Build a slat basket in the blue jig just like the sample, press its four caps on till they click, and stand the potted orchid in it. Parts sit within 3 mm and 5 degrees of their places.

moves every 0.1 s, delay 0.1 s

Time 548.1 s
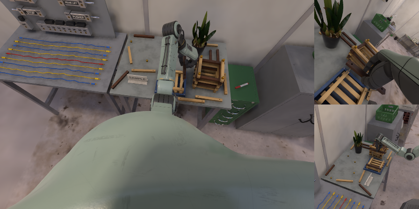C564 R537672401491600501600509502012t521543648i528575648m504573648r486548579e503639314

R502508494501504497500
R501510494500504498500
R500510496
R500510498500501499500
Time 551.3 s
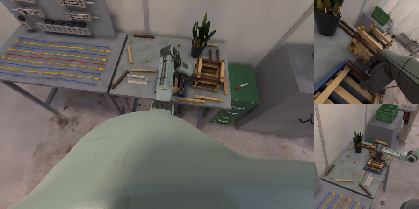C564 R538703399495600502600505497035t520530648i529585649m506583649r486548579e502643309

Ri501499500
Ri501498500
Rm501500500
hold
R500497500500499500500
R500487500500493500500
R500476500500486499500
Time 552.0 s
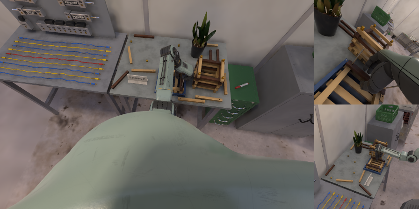C564 R538702399495600502600505498036t519529648i531584649m508584650r486548579e502644308

R500465499500481499500
R500457499500477499500
R500455499500475499500
R500457499500474499500
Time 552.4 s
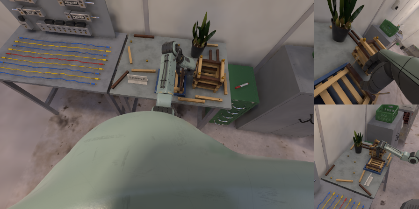C564 R538690399496600501598504521036t519529648i531584649m508584650r486548579e502648303

R502465495500474500500
R504474490500475500500
R507486482500475499500
R509497475501475499500
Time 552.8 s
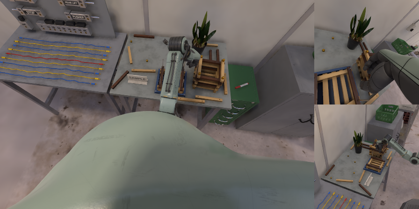C564 R539672396497600500580502561036t519529648i531584649m508584650r486548579e505650298

R511511468500475500500
R513520464500475500500
R515526462500476500500
R515530462500477500500
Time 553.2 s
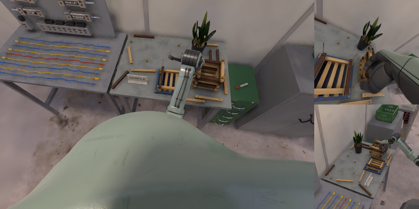C564 R544675384499600500551501586036t519528648i531584649m508584650r486548579e508657283

R512532467500480500500
R510533473500484500500
R507533481500489500500
R505531487500493500500
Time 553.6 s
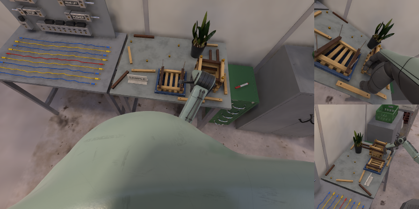C564 R550689369499600500522500598036t519528648i531584649m508584650r486548579e508662269

R503530492500495499500
R502529495500497499500
R500524497500499500500
R500516499
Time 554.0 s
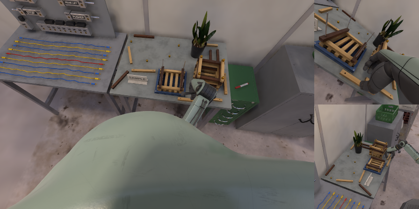C564 R551701365500600500513500599036t519528648i531584649m508584650r486548579e507663264

R500508500
hold
hold
hold
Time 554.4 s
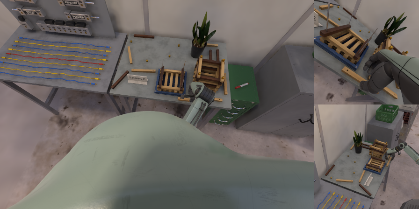C564 R551707365500600500513500599036t519528648i531584649m508584650r486548579e506663263

hold
R500510500
R501520500500499500500
R500522500
R500518500
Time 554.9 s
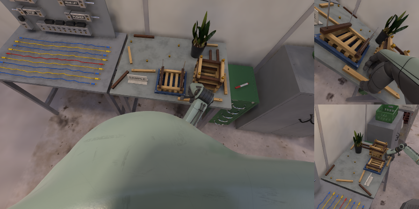C564 R552711365500600500513500599036t519528648i531584649m508584650r486548579e506663263

R500511499
hold
hold
Rt501507501i497496501m498496501
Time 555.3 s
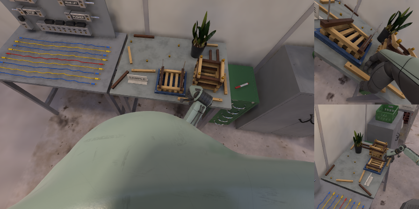C564 R552716364500600500512500599036t519528648i531584649m508584650r486548579e506663262

Rt500510500i498493498m498492497
Rt501514498i498492498m498492497
Rt502516497i499492498m498492497
Rt503515497i499492498m499492497
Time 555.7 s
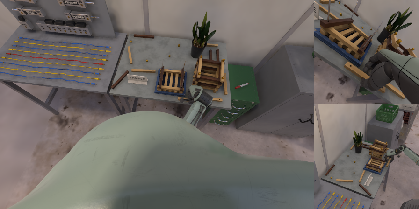C564 R552716364500600500512500599020t520538648i529577648m506577648r486548579e506663262

Rt502514496i500492497m499492496
Rt501516495i500492497
Rt500517495m500492497
Rm500493496
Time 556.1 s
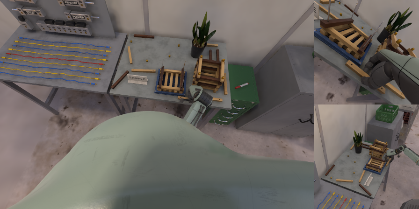C564 R552716364500600500512500599013t521542648i529575648m505573646r486548579e506663262

hold
hold
R500486501
R500471501
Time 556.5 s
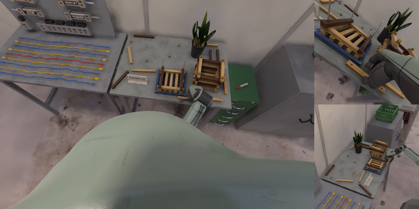C564 R552716365500600500512500599012t521543648i529575648m504573646r486548579e506663262

R500458500
R499450500
R500446500
R499447501
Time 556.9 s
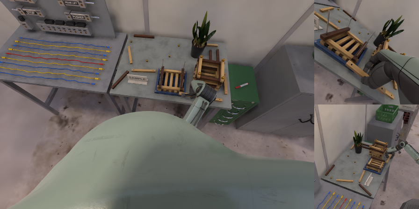C564 R552702364500600500512500599012t521543648i529575648m504573645r486548579e507663264

R492450505
R484453509
R471465515498500501500
R460478520497500501500
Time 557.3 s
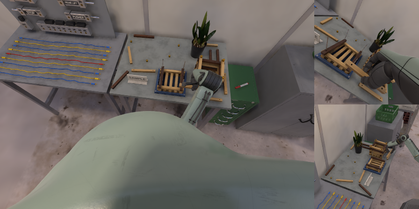C564 R549680366500600500513500599012t521543648i529575648m504573645r486548579e510661271

R455490524498499501500
R454498524498499501500
R458501521498500501500
R465501517499500501500
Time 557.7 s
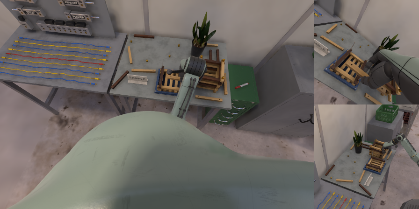C564 R532672374499600497512503599012t521543648i529575648m504573645r486548579e507659278

R474500513
R483500508500500501500
R492500504
R498500501
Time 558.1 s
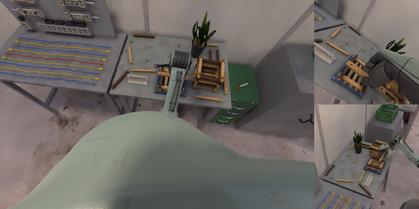C564 R517672381499600495512505599012t521543648i529575648m504573645r486548579e503658282

hold
hold
hold
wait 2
R501502500498498501500
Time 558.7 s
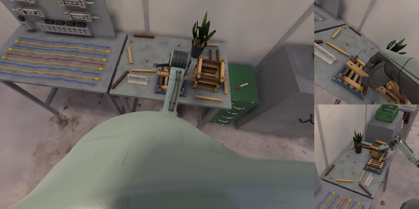C564 R516672382498600495512505599012t521543648i529575648m504573645r486548579e503658282

R501505501497496501500
R501506501497496501500
R501506501497496501500
R500506501497497501500
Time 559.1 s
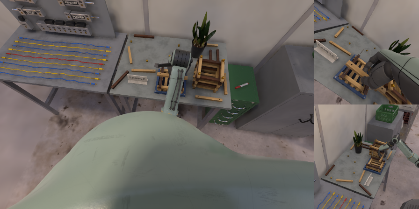C564 R517674382497600491508509599012t521543648i529575648m504573645r486548579e504658284

R500508500
R500508500
R500507500
R500504500
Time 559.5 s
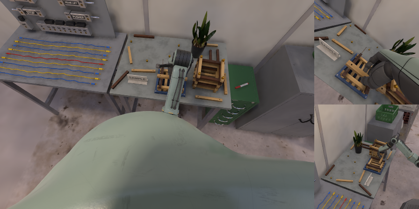C564 R517677382497599489505512599012t521543648i529575648m504573645r486548579e504657284

hold
R500500500
hold
R500502500
R500514500
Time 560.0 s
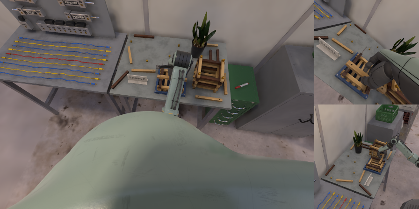C564 R517678382497599489505512599012t521543648i529575648m504573645r486548579e504658284

R500528500
R500537499
R500539499
R500531500
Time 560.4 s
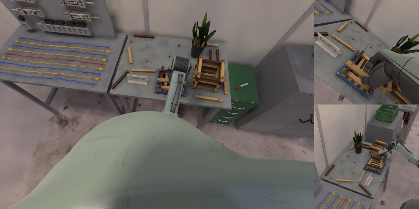C564 R517689382496599488505512599012t521543648i529575648m504573645r486548579e503659280

R499520499
R499509500
R500502500
hold
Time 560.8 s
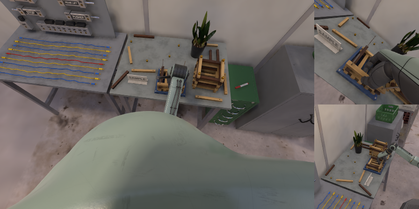C564 R517699382497599489505512599012t521543648i529575648m504573645r486548579e503660277

hold
Rt500513496i500494498m501495498
Rt500504499i500498499m500498499
Rt500499500i500501500m500501500
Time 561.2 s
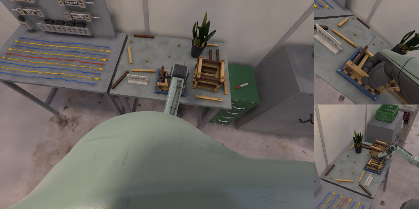C564 R517699382497599489505511599012t521542649i529575648m504573645r486548579e503660277

hold
Rt500499500i500501500m500501500
R500498500500499500500i500501500m500501500
R498486502t500497499i500503500m499503500
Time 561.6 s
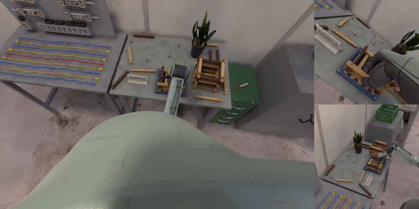C564 R517699382497599489505511599016t521540649i529577648m504574645r486548579e503660277

R495473506500498500500t499492500i500508501m500508502
R488465516501494500500t499489500i501509502m502509503
R481464526502491500500t499491500m503508503
R478463532502489500500t499495500i501503501m504504502
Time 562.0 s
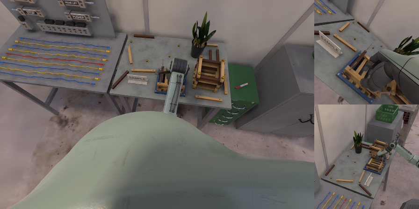C564 R515691384497599489502511599026t521536648i529582648m504580647r486548579e503658282

R477464532502489500500
R477463531502489500500i501499500m502499501
R477463530502489500500i501498500
R477463531503489501500
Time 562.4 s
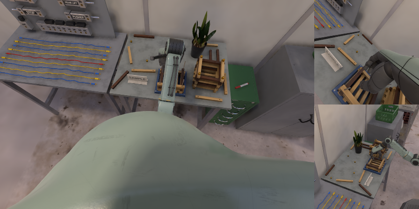C564 R505675397499600492486508599038t520529649i530586650m508585649r486548579e503651298

R477464532503489501500i500498500
R477464531503490500500
R477464531503490500500
R477463531503489501500
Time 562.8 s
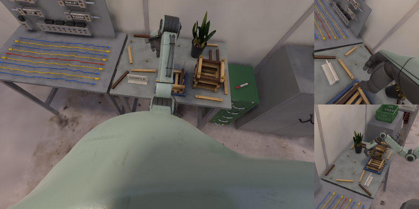C564 R495658411500600495469505595036t520529649i531584650m508584650r486548579e501640313

R478464529503489501500
R482470525502491500500
R487478519502494500500
R493488510
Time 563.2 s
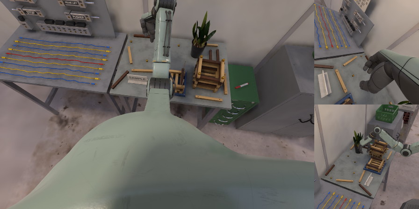C564 R485643424500600498454502589036t520529649i531584650m508584650r486548579e499625327

R498497502501499501500
hold
hold
hold
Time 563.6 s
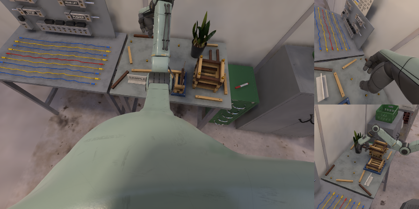C564 R482639428500600500450500587036t520529649i531584650m508584650r486548579e498622329

hold
B502500498
B508500491
B517500481
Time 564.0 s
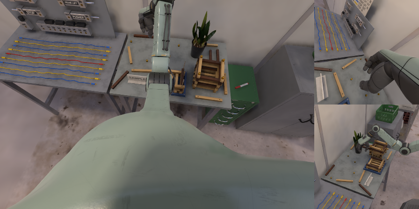C564 R482639428500600500450500587036t520529649i531584650m508584650r486548579e499622329

B526499471
R501502504 B534499462
R502502503 B542498455
R502501502 B548498449
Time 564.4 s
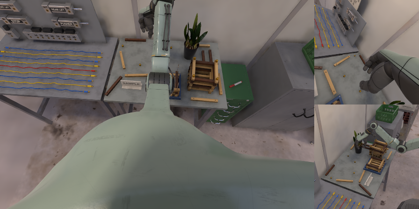C564 R482638428500600500450500587036t520529649i531584650m508584650r486548579e500623332

B553497444
B556497440
B558497438
B559496437
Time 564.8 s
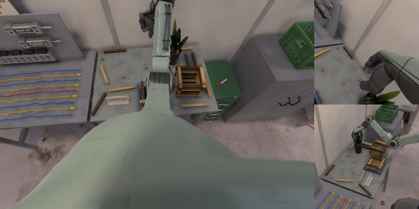C564 R483639428500600500450500587036t520529649i531584650m508584650r486548579e499622329

B559496437
B556497441
B553497445
B548497449
